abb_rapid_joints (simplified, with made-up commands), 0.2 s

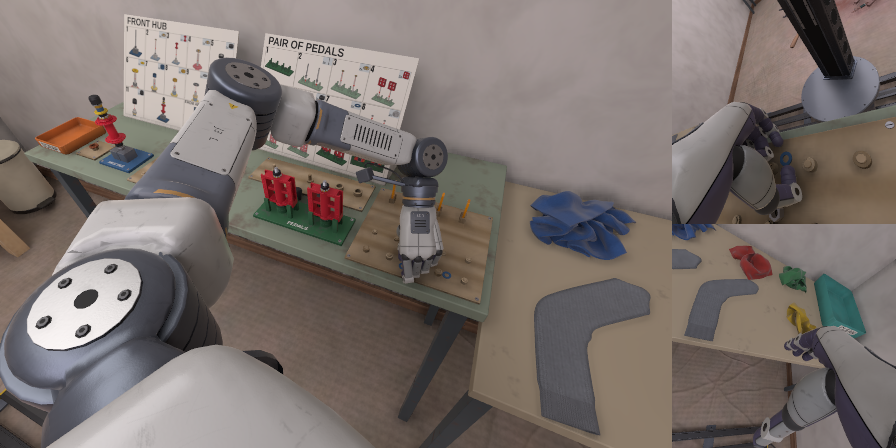R joints 63 101 -42 120 -89 72 -156, 424 -441 254, 0 0 -100, 100 0 0, 96, tips 15 -12 123, 21 106 124, 4 106 125, -13 107 122, -28 104 102. L joints 92 50 -115 85 131 -76 -112, 474 260 -4, 0 0 -100, 69 72 0, 14, tips 18 -26 107, 17 -67 107, 7 -43 74, -10 -40 66, -21 -39 60. Torso joints 678. Base. Head 47 46. Camera 103 59 535, 47 51 -72, 74 -68 0
T_ROB_R: MoveAbsJ [62.7,100.7,-42.0,120.3,-89.5,71.5,-155.8], v10, fine, tool0;
T_ROB_R: g_MoveTo 96.0;
T_ROB_R: Set_thumb [15.0,-12.0,123.1];
T_ROB_R: Set_index [21.1,105.7,124.2];
T_ROB_R: Set_middle [4.0,106.3,125.3];
T_ROB_R: Set_ring [-12.5,106.7,121.6];
T_ROB_R: Set_little [-28.1,104.4,102.2];
T_ROB_L: MoveAbsJ [91.5,49.7,-115.5,84.8,130.9,-76.4,-112.4], v10, fine, tool0;
T_ROB_L: g_MoveTo 13.8;
T_ROB_L: Set_thumb [17.6,-26.3,106.5];
T_ROB_L: Set_index [17.4,-67.0,107.2];
T_ROB_L: Set_middle [6.6,-43.3,73.7];
T_ROB_L: Set_ring [-9.6,-40.3,66.4];
T_ROB_L: Set_little [-21.0,-38.9,59.7];
Set_torso [677.7];
Set_base [0.0,0.0,0.0];
Set_head [47.4,45.8];

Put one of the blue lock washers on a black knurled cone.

T_ROB_R: MoveAbsJ [62.7,100.5,-41.8,120.2,-89.5,71.8,-155.8], v10, fine, tool0;
T_ROB_R: Set_thumb [14.9,-12.0,123.1];
T_ROB_L: MoveAbsJ [91.4,49.6,-115.6,84.6,130.9,-76.4,-112.5], v10, fine, tool0;
T_ROB_L: g_MoveTo 9.9;
T_ROB_L: Set_thumb [17.6,-31.3,106.5];
T_ROB_L: Set_index [17.4,-63.0,108.2];
T_ROB_L: Set_middle [6.6,-43.3,73.8];
T_ROB_L: Set_ring [-9.6,-40.4,66.6];
T_ROB_L: Set_little [-20.8,-38.9,59.6];
